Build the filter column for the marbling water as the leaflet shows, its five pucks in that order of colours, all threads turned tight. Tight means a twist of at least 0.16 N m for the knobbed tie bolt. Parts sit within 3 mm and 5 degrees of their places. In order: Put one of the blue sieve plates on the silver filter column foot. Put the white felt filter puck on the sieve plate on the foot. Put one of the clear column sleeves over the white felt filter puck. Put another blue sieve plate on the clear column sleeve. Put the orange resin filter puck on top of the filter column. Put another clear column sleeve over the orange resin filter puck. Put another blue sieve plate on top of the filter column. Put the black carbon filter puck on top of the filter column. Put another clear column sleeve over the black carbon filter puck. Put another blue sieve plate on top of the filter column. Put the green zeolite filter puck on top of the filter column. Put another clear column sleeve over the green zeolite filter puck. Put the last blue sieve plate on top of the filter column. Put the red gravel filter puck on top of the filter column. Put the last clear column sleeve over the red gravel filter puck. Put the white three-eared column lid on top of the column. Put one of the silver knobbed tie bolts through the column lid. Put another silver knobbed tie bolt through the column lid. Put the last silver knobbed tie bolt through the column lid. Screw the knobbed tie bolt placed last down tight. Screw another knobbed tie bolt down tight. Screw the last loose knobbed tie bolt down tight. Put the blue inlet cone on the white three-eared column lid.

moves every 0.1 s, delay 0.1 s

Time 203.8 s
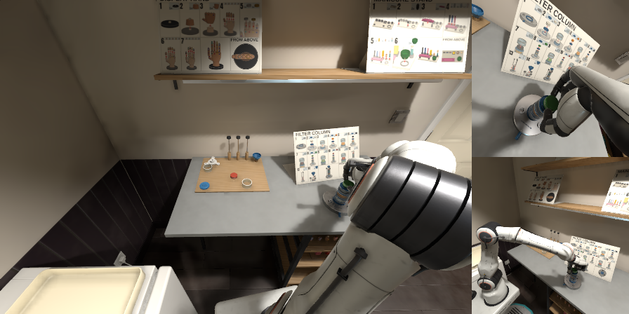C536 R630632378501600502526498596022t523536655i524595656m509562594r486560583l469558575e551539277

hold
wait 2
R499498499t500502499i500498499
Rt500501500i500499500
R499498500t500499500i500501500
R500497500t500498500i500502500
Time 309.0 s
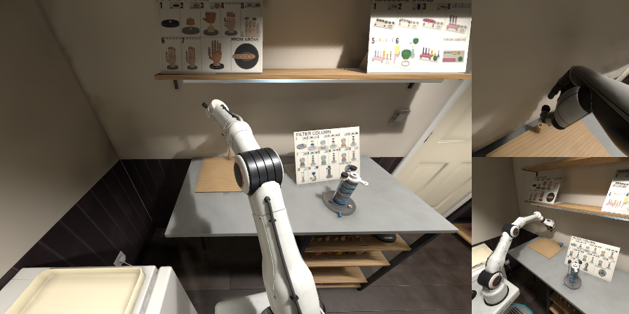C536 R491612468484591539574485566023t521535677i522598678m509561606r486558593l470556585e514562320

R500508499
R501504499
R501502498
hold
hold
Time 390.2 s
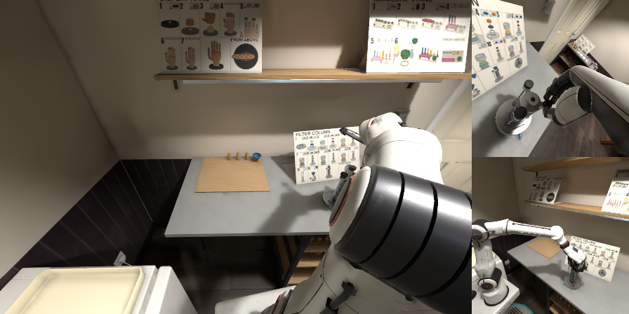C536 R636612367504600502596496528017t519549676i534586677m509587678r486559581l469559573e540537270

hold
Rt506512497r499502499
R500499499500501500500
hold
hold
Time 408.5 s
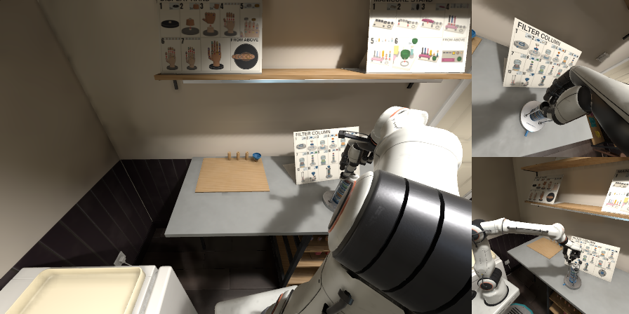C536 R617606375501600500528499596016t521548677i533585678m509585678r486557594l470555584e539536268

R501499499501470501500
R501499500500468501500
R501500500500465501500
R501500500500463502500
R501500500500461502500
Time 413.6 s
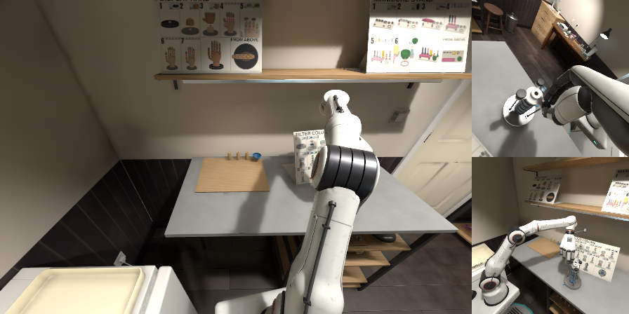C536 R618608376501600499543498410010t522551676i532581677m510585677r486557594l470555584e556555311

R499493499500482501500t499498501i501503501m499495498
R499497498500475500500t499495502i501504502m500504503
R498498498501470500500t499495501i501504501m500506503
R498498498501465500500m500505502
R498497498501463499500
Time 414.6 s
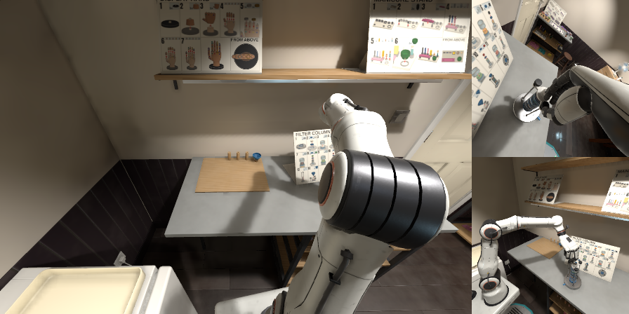C536 R617607376500600498600500502016t522548676i534585678m509585678r486557594l470555584e540537275

R499498498502462499500
R500498497502466500500
R501498498502469500500
R501498498502471500500
R501499498502473500500
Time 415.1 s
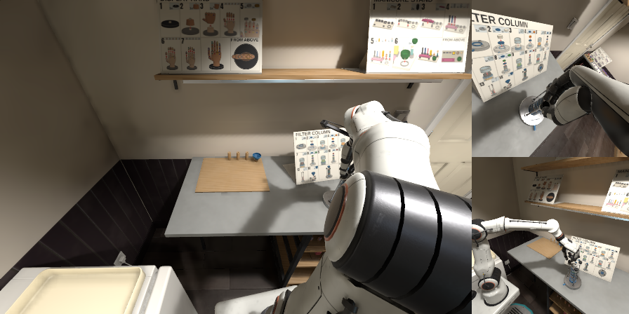C536 R617607376500600499574500568016t522548676i534585678m509585678r486557594l470555584e536536266

R501498498501474500500
R501498498501475500500
R501499499501474500500
R501499499501473501500
R501499499501472501500
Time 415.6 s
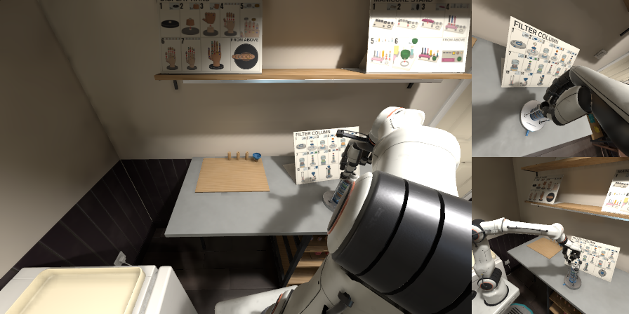C536 R617607376501600500533500595016t522548676i534585678m509585678r486557594l470555584e540536268

R501499499501471501500
R501500500501468501500
R501500500500465501500
R501499500500463501500
R501499500499461502500
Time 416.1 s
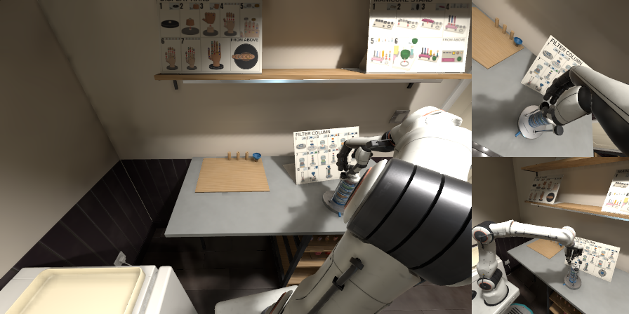C536 R618606376501600501471499596016t522548676i534585678m509585678r486557594l470555584e553540278

R501500500499460502500
R501500500499461502500
R500500500499462502500
R500500501498464501500
R499500501498469501500
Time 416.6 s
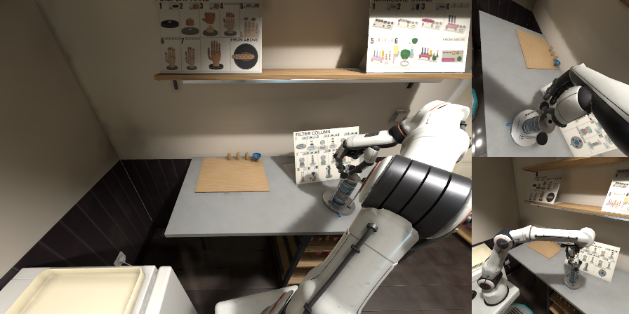C536 R618606376500600502419499559016t522548676i534585678m509585678r486557594l470555584e571551294

R499499500498481502500
hold
R499499499499499501500
hold
hold
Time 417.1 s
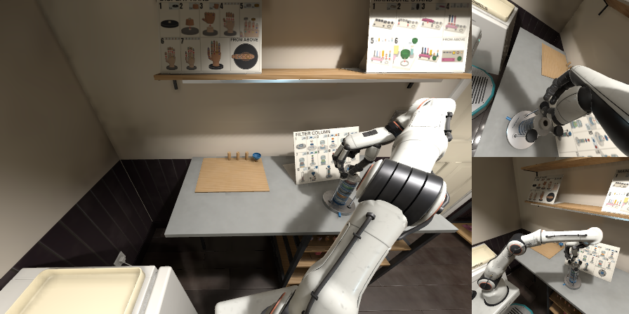C536 R618606376499600501408499538016t522548676i534585678m509585678r486557594l470555584e576556299

R498506499
R498512499500502500500
R499509499500514500500
R499502498500527499500
R498499497501535499500t500502500
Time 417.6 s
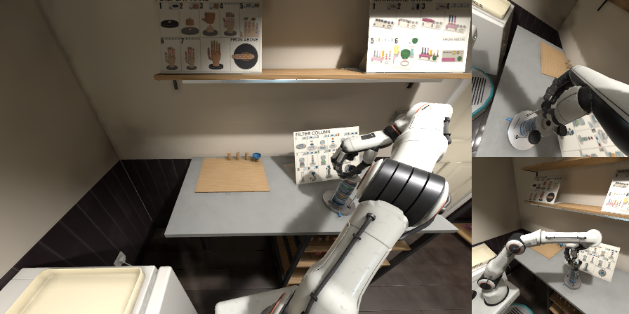C536 R618610376499600499417499556019t521546677i534586678m509586678r486557594l470555584e572552294

R498499497501539499500i500498500
R499498498502540499500t501503500m500498500
R498498498502540498500t501504499i499498500
R498498498502540498500
R498498498502539498500m500497499
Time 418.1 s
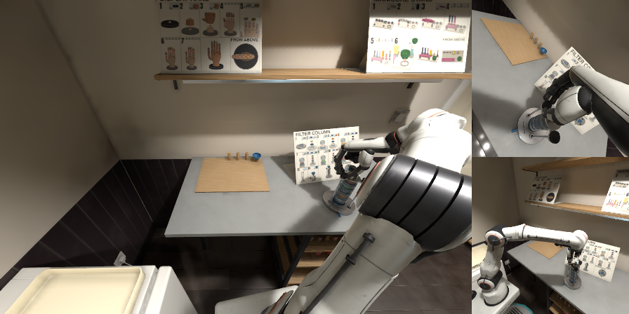C536 R618610376498600499469500595019t521546677i534586678m509587679r486557594l470555584e553540278

R498497498502536498500t501504500
R498497498501532498500m500496499
R498498499501531498500t502504499m500495498
R498498499501529498500t502504499i500497499
R498498499501526498500
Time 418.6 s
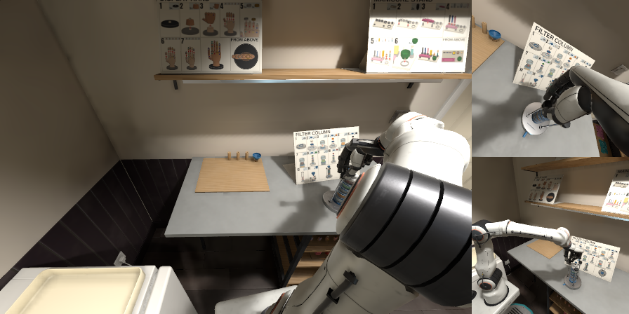C536 R618610376499600501537500593018t521547677i534586679m509587679r486557594l470555584e540536268

R498498499500525498500m500494497
R498498499500526498500t501504499
R498497500500526499500m499493497
R498497500500525499500i499496499
R498498500500526499500t501505499m499492497
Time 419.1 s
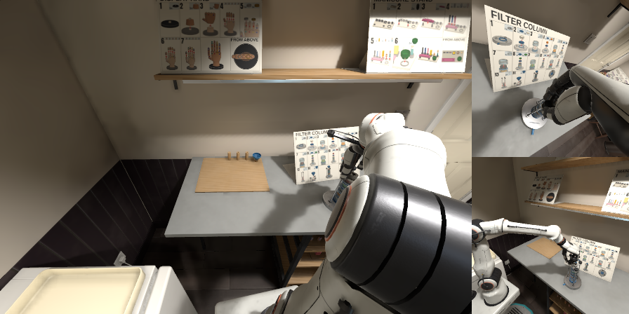C536 R617611376500600501576500565018t521547677i534586678m509587679r486557594l470555584e536536265

R498497500499529499500
R498497500499532499500
R498497501499535499500t501504498i499495498m500491496
R498497501499538499500
R499497501499539499500
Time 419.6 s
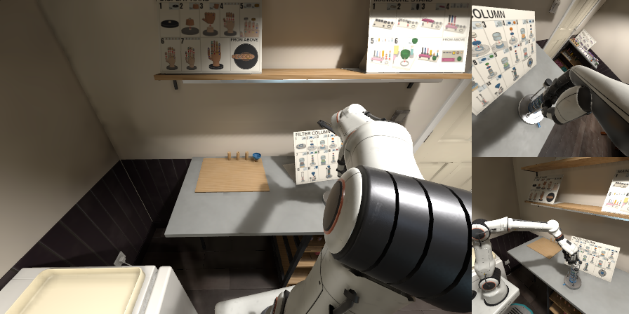C536 R617611376500600501599499517018t522548677i534586678m509587679r486557594l470555584e539537274

R499497501499540500500t500505499i499495498
R499498501499539500500m500491496
R499498501499539500500i499495499
R499499501499539500500
R499499501499539501500
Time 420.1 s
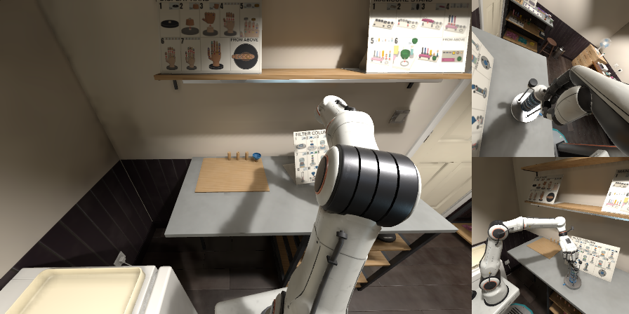C536 R618610376502600501584499446016t521547677i534584678m509584677r486557594l470555584e548544296

R499501501499535501500t500506499m499493497
R500501501499532501500i499497499
R500498501499522502500i499498499
R499492501499510502500m499494498
R499490500500495501500t501503499i499500500
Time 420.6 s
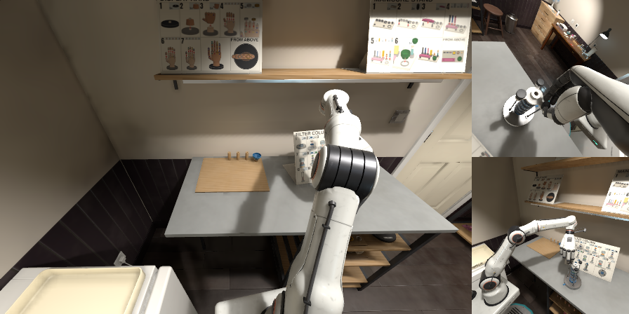C536 R618609376501600499544499410011t521551676i533582677m509584678r486557594l470555584e556555311

R499493499500482500500t501498500i501502501
R499497498500475500500t500496501i501503501m501504502
R498498498501470500500t500496501m501506503
R498498498501465500500m501506502
R498497498501462499500
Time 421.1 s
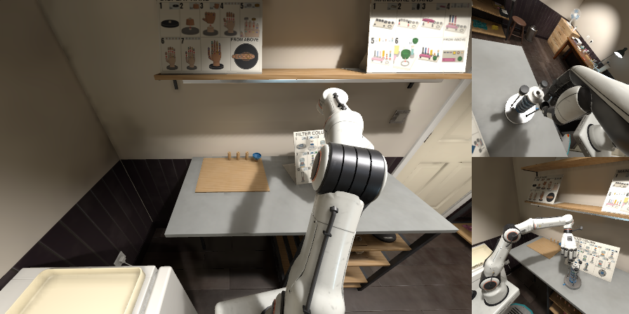C536 R618607376500600498580499440014t521549676i533584678m509584678r486557594l470555584e548545297

R498497498501461499500
R498497498501461500500
R499498497502461500500
R499498497502460500500
R499498497502460499500
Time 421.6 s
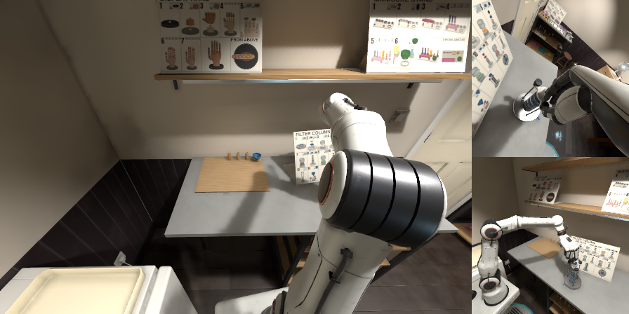C536 R617607376500600498600500503015t521548677i533584678m509585678r486557594l470555584e540537275

R500497498502463499500
R500498498502466500500
R500498498502469500500
R501498498502471500500
R501498498502474500500
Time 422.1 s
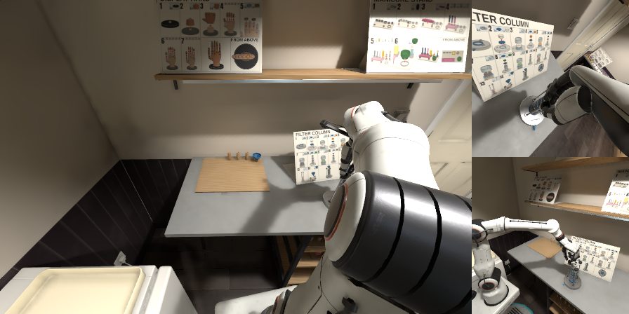C536 R617607376500600499577500564015t521548677i533585678m509585678r486557594l470555584e536536266

R501499498502475500500
R501499498501474500500
R502498499501474500500
R502498499501474501500
R501499499501473501500
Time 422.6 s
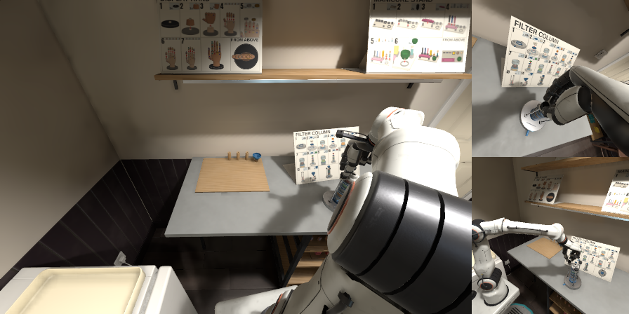C536 R617607376501600500538500593015t521548677i533585678m509585678r486557594l470555584e540536268

R501499499501470501500
R501499500500468501500
R501500500500465501500
R501500500500462501500
R501499500500462502500
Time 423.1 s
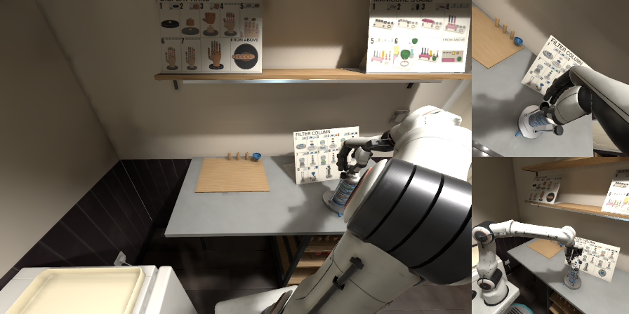C536 R618607376501600501471499596015t521548677i533585678m509585678r486557594l470555584e553540278

R501499500499461502500
R501500500499461502500
R500500500499461502500
R500500500498464501500
R499500501498469501500
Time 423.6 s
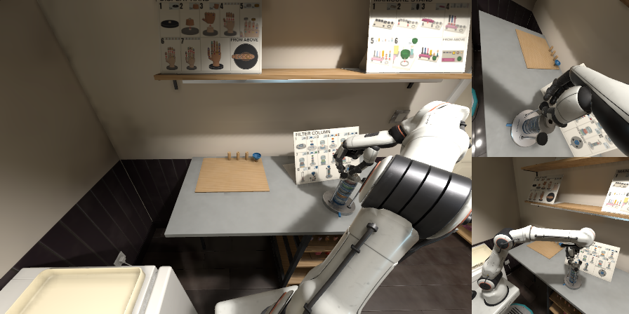C536 R618607376500600502415499553015t521548677i533585678m509585678r486557594l470555584e571551294

R499500501498482501500
R499500500498493501500
hold
hold
R499506499
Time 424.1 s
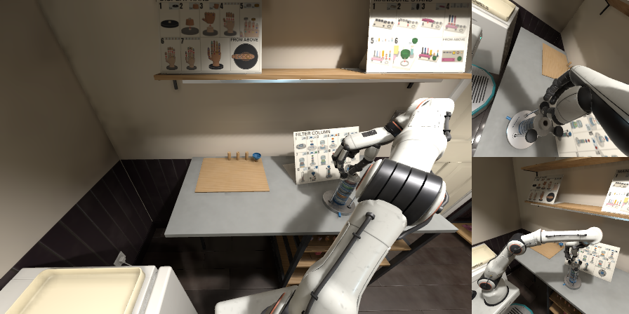C536 R618607376499600501407499538015t521548677i533585678m509585678r486557594l470555584e576556299

R499511498500503501500
R499508498500515500500
R499502498500527499500
R498500498501534499500
R499500497502538499500
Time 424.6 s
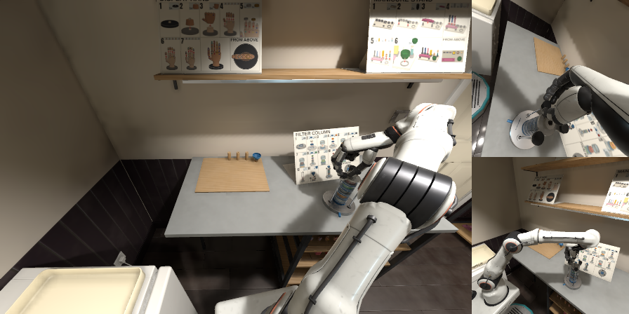C536 R618610376499600499426500567019t521546677i534586678m509586678r486557594l470555584e568549291

R499499497502540499500i500499500
R498499498502540499500t501503500m500498500
R498499498502539498500m499497500
R498499498502538498500t502504499m499496499
R498499498501537498500
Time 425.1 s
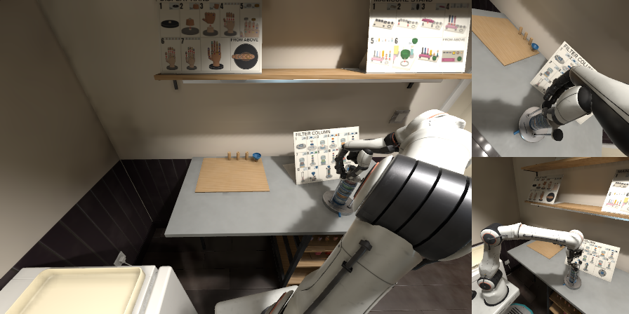C536 R618610376498600500483500599019t521546677i534586678m509587679r486557594l470555584e550539276

R498499498501533498500
R497498499501531498500t501504499i500498499m500495498
R498498499501528498500i500497499
R498499499500526498500
R498498499500526498500m501494498
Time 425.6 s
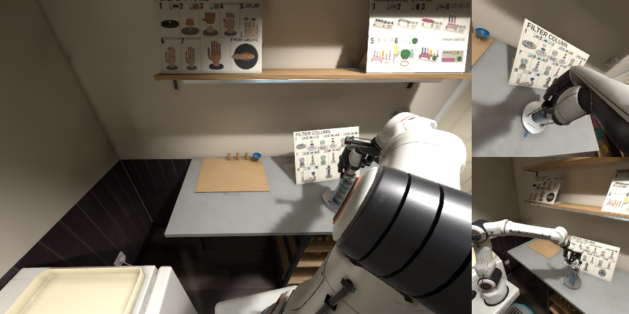C536 R618610376499600501541500591018t521547677i534586678m508587679r486557594l470555584e539536267

R498498500500525498500i499497499m501494497
R497498500500525499500t501504499
R497498500500525499500i498496499
R497498500500527499500m499493497
R498498500500529499500t502505499m499492497
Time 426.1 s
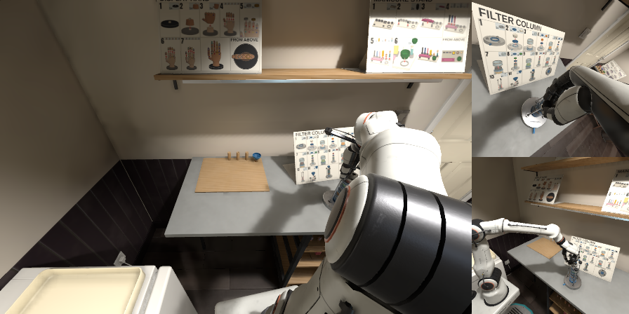C536 R617610376500600501582499557018t521547677i534586678m509587679r486557594l470555584e536536266

R498498500499531499500
R498498501499534499500i499495499
R498498501499538499500m500492497
R498498501499539500500m500491496
R499498501499540500500t500505498i499494498
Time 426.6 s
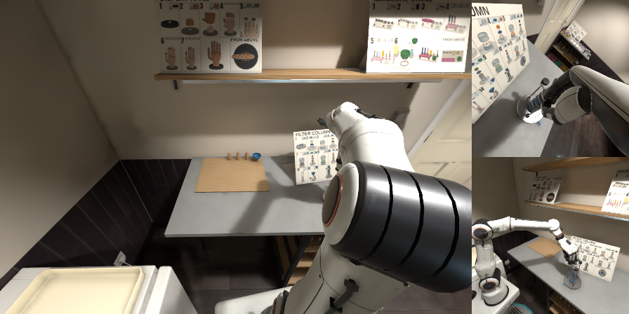C536 R617610376501600501600499502018t522547677i534586679m509586678r486557594l470555584e541538278

R499498501499540500500
R499498501499539500500
R499499501499539500500
R499501501499538501500t500506499
R499502501499535502500
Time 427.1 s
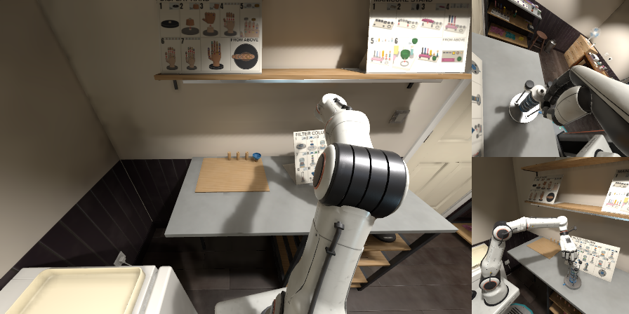C536 R618610376502600500570499429014t521548676i533583678m509584677r486557594l470555584e550546300

R500501501499532502500
R499498501499523501500i500498499m499494498
R499492501t501504499
R499490500499495501500i500499500
R499492499500482501500t500498501i500503501m500494497
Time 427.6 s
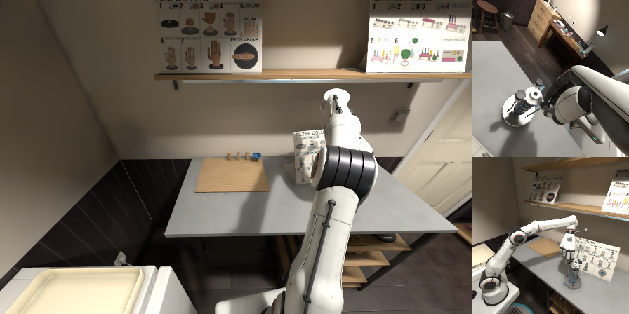C536 R618607377501600499547498412007t522552675i533581677m508579676r486557594l470555584e555554310

R499497498500475500500t500496501m500504501
R498498498501470500500m500506502
R498498498501465500500
R498497498501462499500t500499500i501501500
R498497498501461499500m501501501
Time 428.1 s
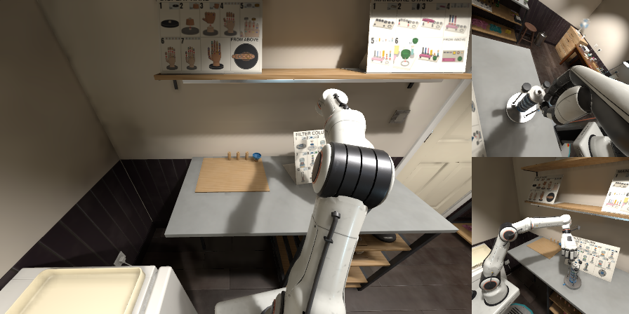C536 R618607376500600498588499453014t522549676i533584678m508584677r486557594l470555584e546543293

R498498498502461500500
R498498497502461500500
R499497497502460499500
R499497498502460499500
R500498498502462500500
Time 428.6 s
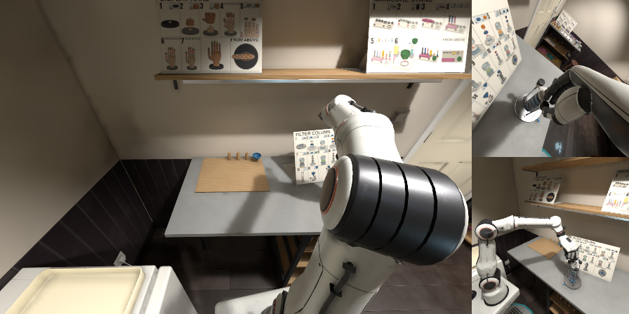C536 R617607376501600498597500525015t522548676i534585678m509585678r486557594l470555585e539537272

R500498497502467500500
R500498497502469500500
R500498498502471500500
R501498498502474500500
R501499499502475500500
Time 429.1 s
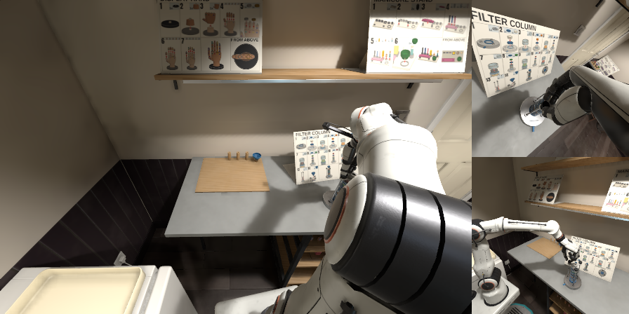C536 R617607376500600499570500571015t522548676i534585678m509585678r486557594l470555585e536536265

R501499499501474500500
R502499499501473500500
R501498499501473501500
R501499499501472501500
R501499499501471501500
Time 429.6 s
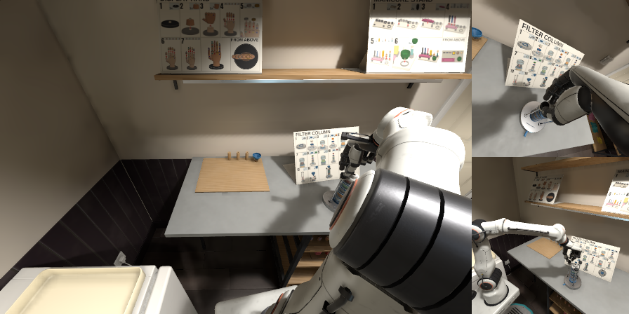C536 R618607375501600500522499597015t522548676i534585678m509585678r486557594l470555585e541537269

R501500499500468501500
R501499500500465501500
R501499500500463502500
R500500500500462502500
R501500500499460502500
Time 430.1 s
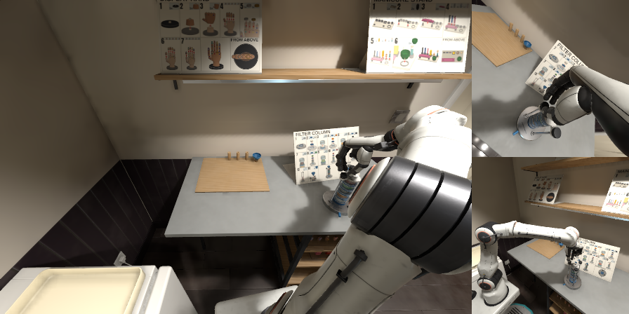C536 R618607375501600502458499591016t522548676i534585678m509585678r486557594l470555585e557541281

R500499500499460502500
R500500501499462502500
R500500501498465501500
R499500501498470501500
R499499500498482501500
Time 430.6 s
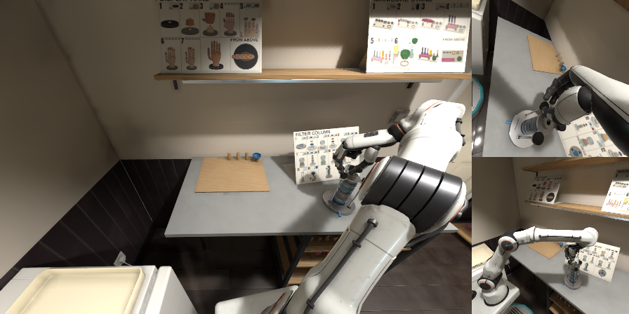C536 R618607376500600502410499544016t522548676i534585678m509585678r486557594l470555585e573554296

R499499500498493501500
R498499499
R498500499499500501500
hold
R499499499
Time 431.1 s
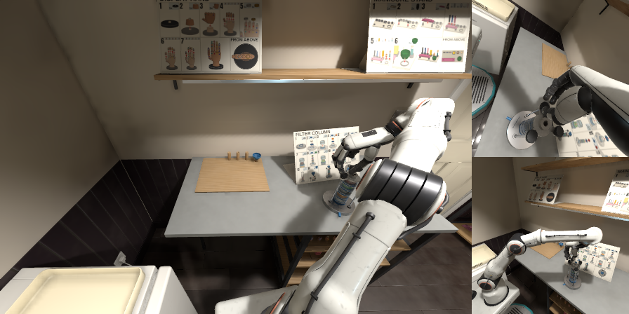C536 R618607376499600500408499538016t522548676i534585678m509585678r486557594l470555585e576556299

R499501499
R499507499
R499511499500504500500
R499506498500517500500
R499502497501529500500m499500500
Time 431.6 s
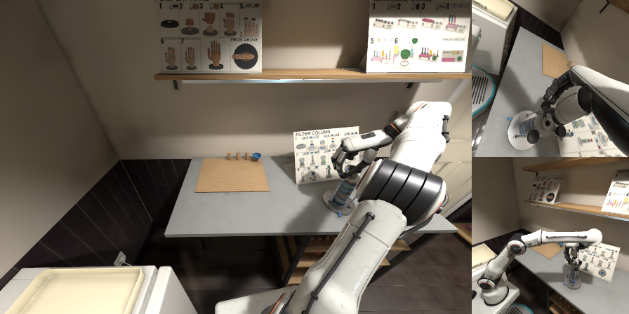C536 R618610376498600499412499548018t521546677i534585678m509586678r486557594l470555585e574554296

R499500497501536499500i499499500
R499499498501539499500
R498498498502540498500t501503500i499499500m500498499
R498498498502539498500m500497499
R498498498502539498500i500498500
